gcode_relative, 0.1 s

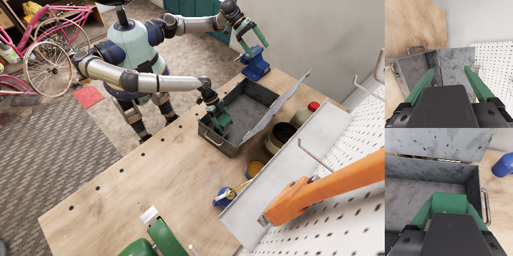R 633 86 103, 64 7 -77, 10 -99 0, 64. L 529 377 316, 84 8 -53, 53 5 85, 78. Camera 889 -358 838, -41 37 -84, 68 74 -1

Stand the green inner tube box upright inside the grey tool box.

T1 G91 G1 X0.2 Y-0.4 Z-2.5 A0.0 B0.0 C0.0 S59.0
